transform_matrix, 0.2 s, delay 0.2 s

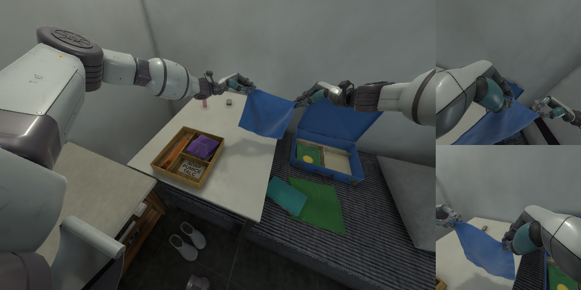R 865 -99 309, 7 64 -77, 98 11 18, 0, tips 22 50 154, 32 65 156, 7 61 153. L 874 131 332, -1 -98 -20, -99 4 -14, 0, tips 18 -48 153, 30 -63 154, 4 -63 156. Base. Head 22 49. Camera 173 29 689, 61 25 -75, 37 -93 0
right matrix: -0.204 0.976 0.070 0.865 0.764 0.114 0.636 -0.099 0.613 0.183 -0.769 0.309; gripper: 0.000; thumb: 0.022 0.050 0.154; index: 0.032 0.065 0.156; middle: 0.007 0.061 0.153
left matrix: -0.145 -0.989 -0.010 0.874 -0.192 0.038 -0.981 0.131 0.970 -0.141 -0.196 0.332; gripper: 0.000; thumb: 0.018 -0.048 0.153; index: 0.030 -0.063 0.154; middle: 0.004 -0.063 0.156
base: 0.000 0.000 0.000
head: 0.383 0.849

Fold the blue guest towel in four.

right matrix: -0.262 0.950 0.172 0.881 0.895 0.173 0.411 -0.099 0.360 0.262 -0.895 0.325; thumb: 0.025 0.083 0.140; index: 0.028 0.041 0.146; middle: 0.007 0.054 0.150
left matrix: -0.181 -0.982 -0.057 0.884 -0.162 0.086 -0.983 0.137 0.970 -0.168 -0.174 0.320; thumb: 0.025 -0.077 0.141; index: 0.029 -0.044 0.145; middle: 0.007 -0.050 0.149
